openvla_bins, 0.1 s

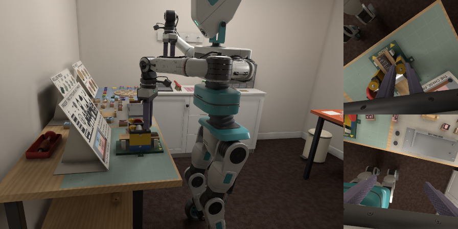R -21 -307 1366, -5 95 31, -29 -31 91, 128. L -105 45 996, -5 95 31, -22 29 -93, 25. Base. Camera 1327, 5 -95 -31

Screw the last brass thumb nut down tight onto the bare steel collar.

128 128 128 128 128 128 255 128 128 128 128 129 128 80 128 128 128
